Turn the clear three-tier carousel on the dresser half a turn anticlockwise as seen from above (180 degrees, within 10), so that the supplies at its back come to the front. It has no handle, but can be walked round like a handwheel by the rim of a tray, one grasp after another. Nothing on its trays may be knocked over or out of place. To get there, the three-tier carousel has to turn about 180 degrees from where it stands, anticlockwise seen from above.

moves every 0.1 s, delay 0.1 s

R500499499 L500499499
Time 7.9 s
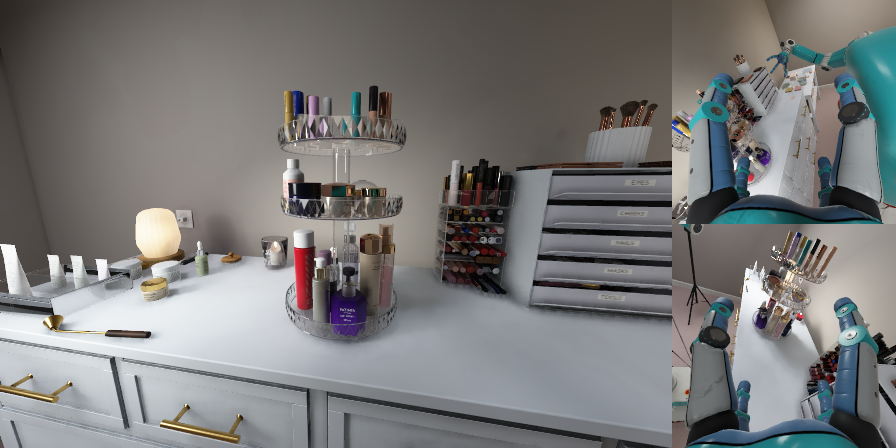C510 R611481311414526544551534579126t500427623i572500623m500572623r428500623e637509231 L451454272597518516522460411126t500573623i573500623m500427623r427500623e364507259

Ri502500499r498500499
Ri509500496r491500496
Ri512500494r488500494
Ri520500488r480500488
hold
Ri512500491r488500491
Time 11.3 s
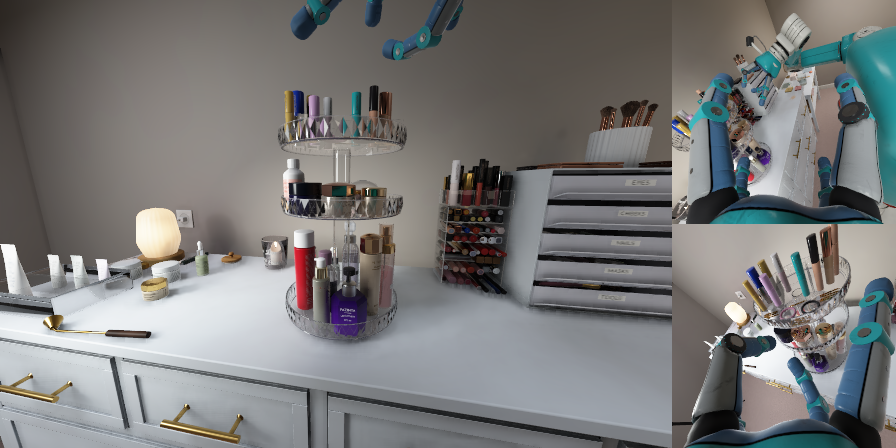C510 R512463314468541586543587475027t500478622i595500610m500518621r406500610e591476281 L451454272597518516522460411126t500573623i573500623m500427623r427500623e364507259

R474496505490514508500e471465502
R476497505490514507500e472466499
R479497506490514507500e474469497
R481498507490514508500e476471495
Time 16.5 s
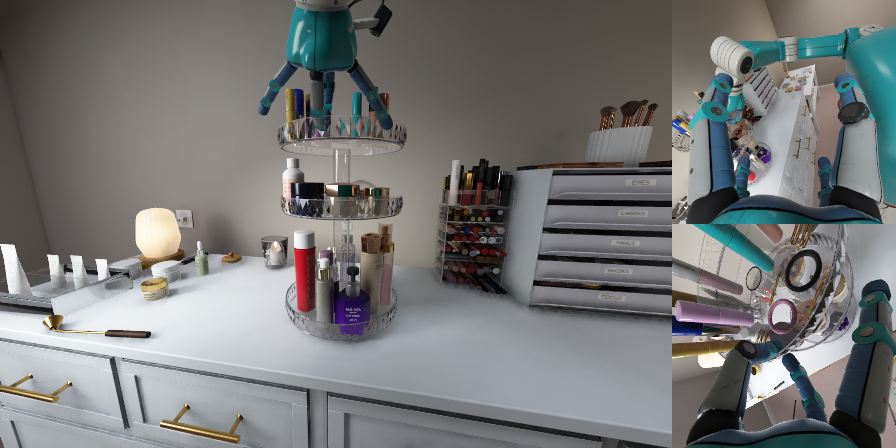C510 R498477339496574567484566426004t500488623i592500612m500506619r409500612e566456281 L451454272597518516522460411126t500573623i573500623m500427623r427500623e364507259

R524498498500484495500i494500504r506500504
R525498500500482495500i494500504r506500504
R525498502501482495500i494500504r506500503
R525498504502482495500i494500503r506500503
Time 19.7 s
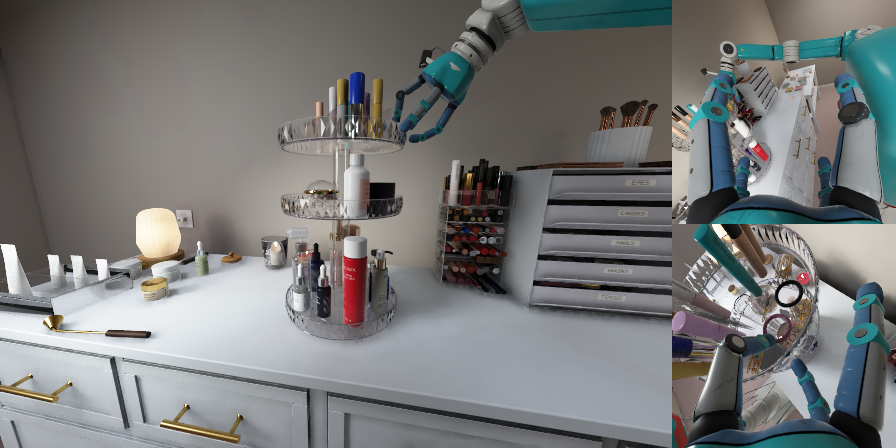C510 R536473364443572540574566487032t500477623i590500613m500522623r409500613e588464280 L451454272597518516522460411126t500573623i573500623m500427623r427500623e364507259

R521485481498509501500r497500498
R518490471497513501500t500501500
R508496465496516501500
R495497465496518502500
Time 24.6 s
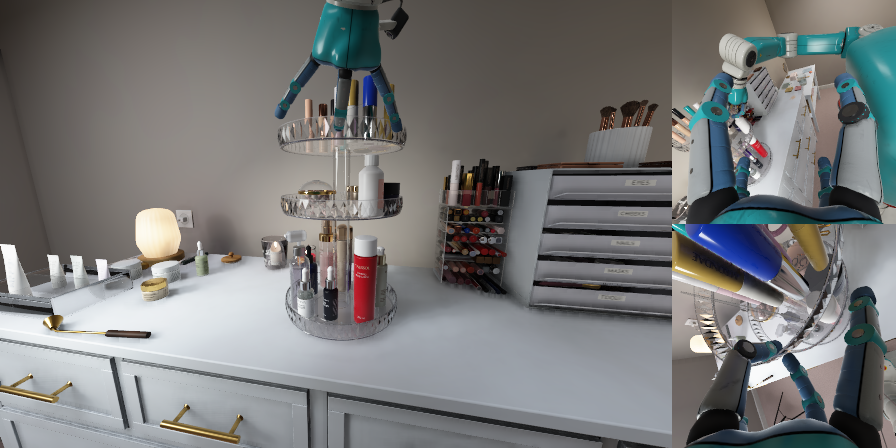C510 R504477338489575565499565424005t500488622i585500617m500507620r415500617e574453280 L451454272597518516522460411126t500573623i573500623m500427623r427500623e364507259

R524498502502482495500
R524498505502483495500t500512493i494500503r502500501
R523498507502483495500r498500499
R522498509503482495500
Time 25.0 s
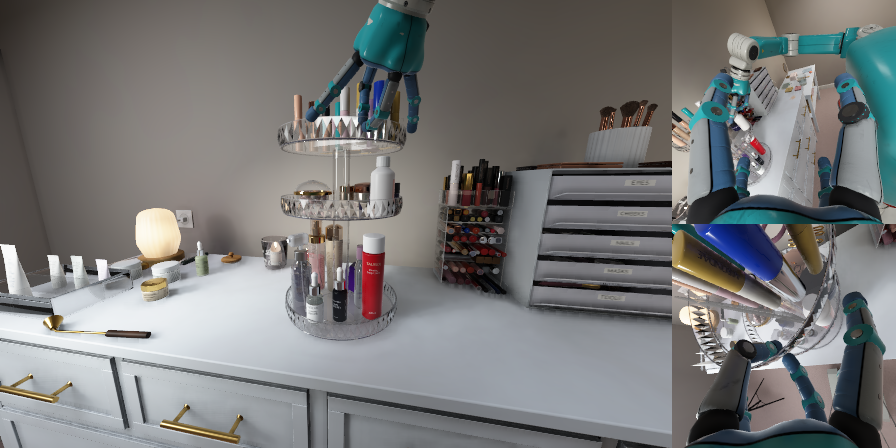C510 R515477340478576561523565428005t500488622i578500620m500507620r419500620e588456279 L451454272597518516522460411126t500573623i573500623m500427623r427500623e364507259

R521498510503482495500
R521498512504482496500
R520498514504482496500
R518498516504483496500
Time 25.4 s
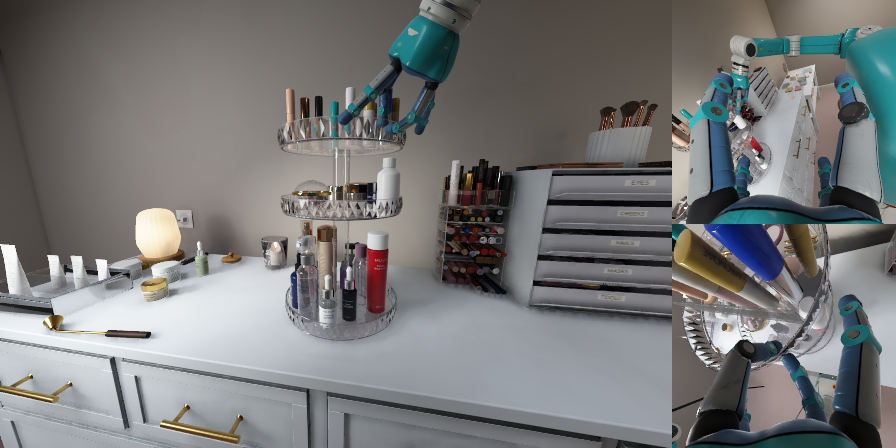C510 R524477344467575557545566439005t500489622i576500622m500507620r416500618e597460277 L451454272597518516522460411126t500573623i573500623m500427623r427500623e364507259

R516498516504483496500
R513498516505484497500
R511499515504485498500
R508499513504488498500
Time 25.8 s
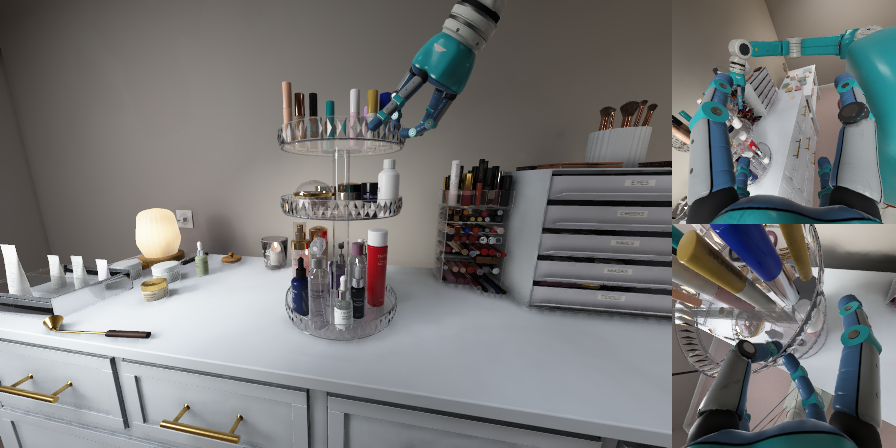C510 R530477351458575551561565455005t500489622i576500622m500507620r416500618e600463276 L451454272597518516522460411126t500573623i573500623m500427623r427500623e363507259

R505499510503491499500t500509495i499500500m500489494
R502499507502494499500t500510494m500488493
R500499504502496500500t500511493m500487492
R499499501
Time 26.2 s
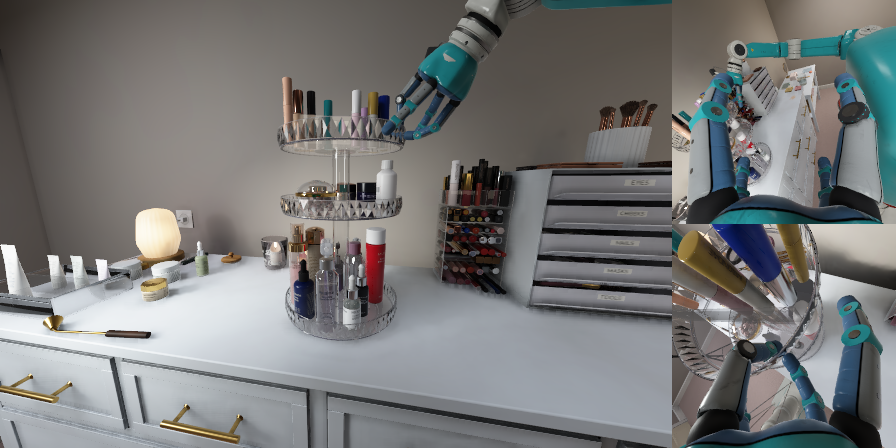C510 R533477355453574548567565465005t500489622i575500622m500507620r416500618e598464277 L451454272597518516522460411126t500573623i573500623m500427623r427500623e363507259

R498499500501499500500
hold
hold
R498497499t500511494i501500500
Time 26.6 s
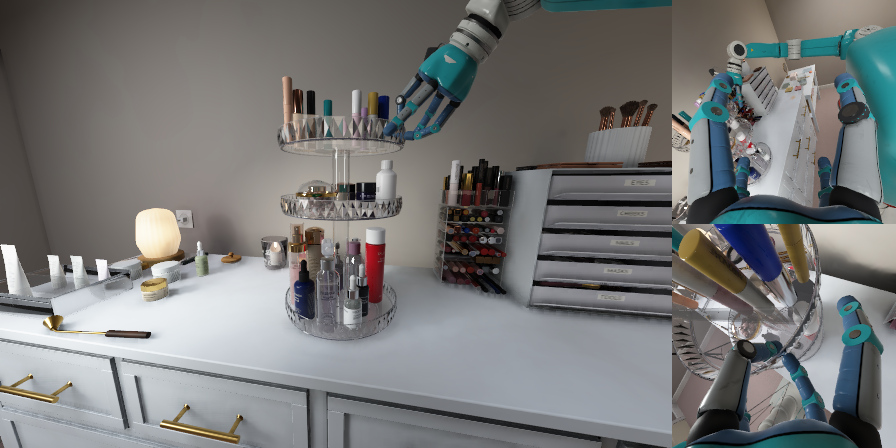C510 R533477355452574547568565466005t500489622i575500622m500507620r416500618e598465277 L451454272597518516522460411126t500573623i573500623m500427623r427500623e363507259

R498496499t500502497i506500497m500498497r496500497
R498494499t500485501i512500494m500517503r491500493
R498493499t500475501i514500492m500531503r492500494
R499491498t500473502i512500493m500532504r493500494
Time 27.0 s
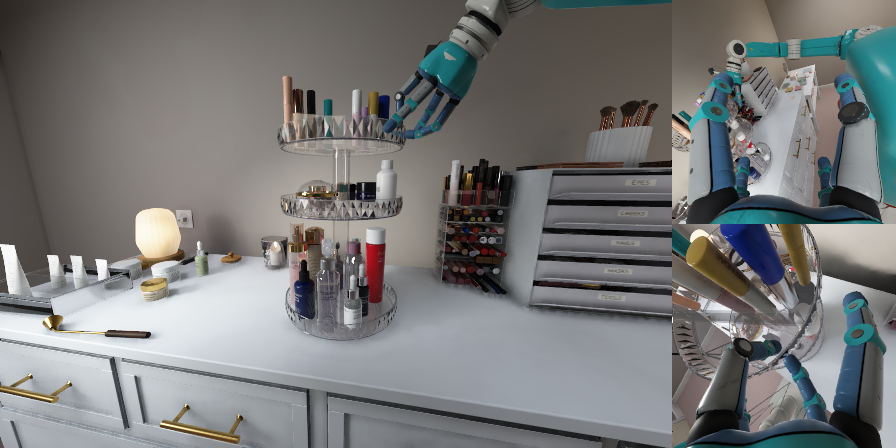C510 R533475356452574548568566467017t500483622i582500618m500513621r413500616e598464277 L451454272597518516522460411126t500573623i573500623m500427623r427500623e364507259

R501488498i511500492m500522501r495500496
R508483495i508500494m500510500
R516480491500501500500t500498500
R527483480500503501500
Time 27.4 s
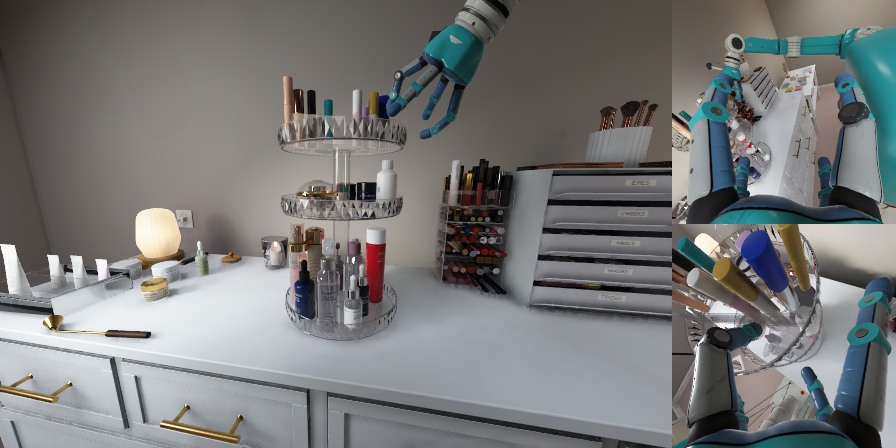C510 R535470354452574548567566467065t500460623i595500610m500539623r410500614e598462276 L451454272597518516522460411126t500573623i573500623m500427623r427500623e364507259

R532488469500506503500r497500497
R528493458499510505500
R519495451499513506500r496500497
R509496452500513506500r497500497
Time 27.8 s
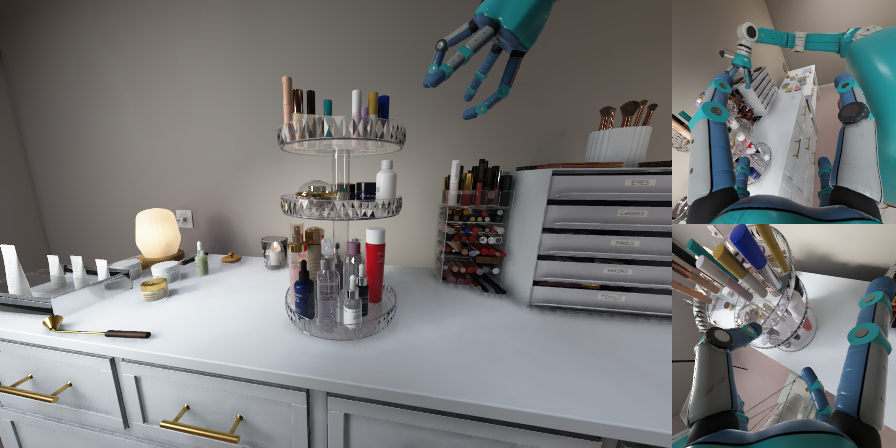C510 R547466340454571553560569459066t500460623i595500610m500539623r410500614e613461268 L451454272597518515522460411126t500573623i573500623m500427623r427500623e363507259

R503498458500512506500
R499499471500508504500r497500497
R499499482500505502500r497500498
R499498492500502501500
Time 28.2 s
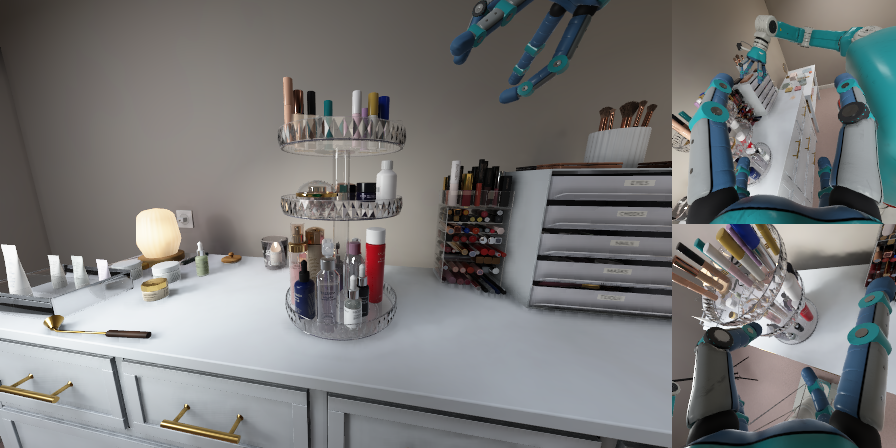C510 R548466325458568560548573451066t500460623i595500610m500539623r410500614e624460258 L451454272597518515522460411126t500573623i573500623m500427623r427500623e364507259

hold
Rr496500496
hold
hold
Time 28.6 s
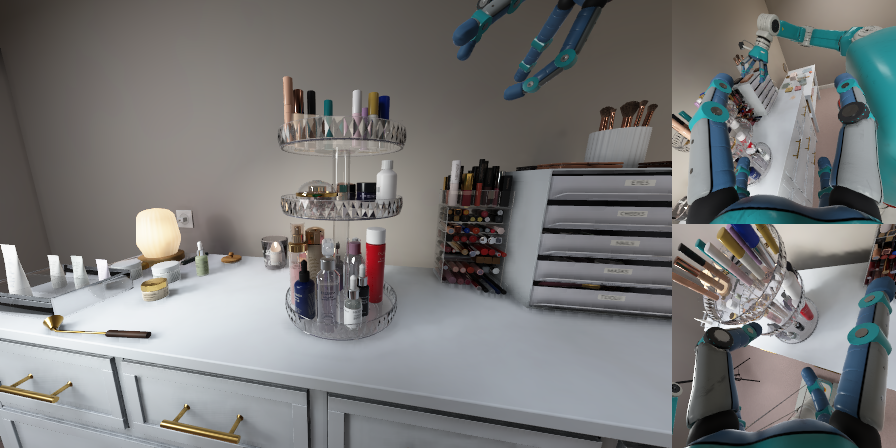C510 R548466324458568561547573451066t500460623i595500610m500539623r406500611e625460257 L451454272597518516522460411126t500573623i573500623m500427623r427500623e364507259

hold
R500499499
hold
hold
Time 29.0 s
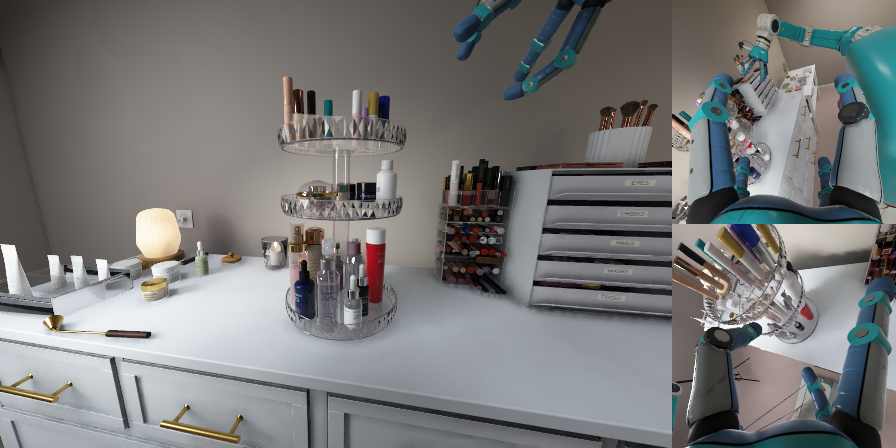C510 R548466324458568561547573451066t500460623i595500610m500539623r404500608e625460257 L451454272597518516522460411126t500573623i573500623m500427623r427500623e364507259

hold
hold
hold
hold
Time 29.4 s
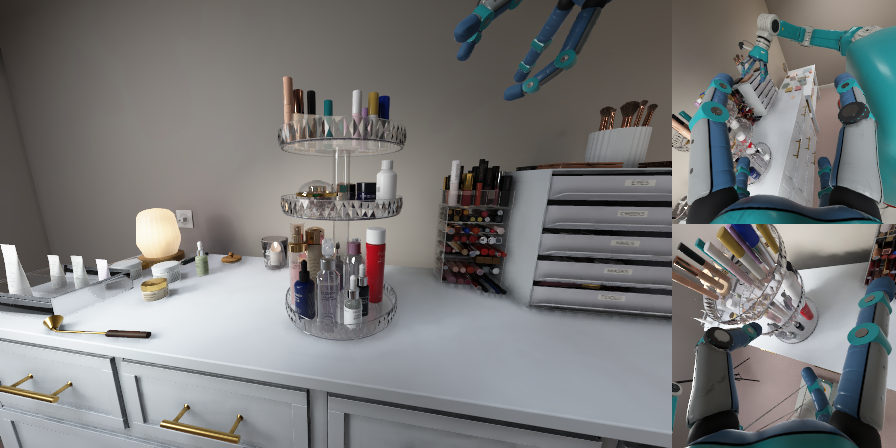C510 R548466324458568561547573451066t500460623i595500610m500539623r404500608e625460257 L451454272597518516522460411126t500573623i573500623m500427623r427500623e364507259

done
